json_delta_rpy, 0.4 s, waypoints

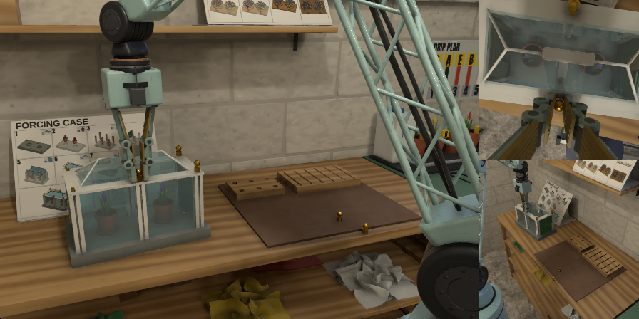R 741 -27 211, 0 0 -100, -56 -83 0, 15. Camera 74 658 550, 47 -83 -32, -87 -49 1

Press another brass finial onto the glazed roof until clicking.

{"arm": {"rotation": {"roll": -0.2, "pitch": -0.3, "yaw": 0.0}, "grip": 0.18}}
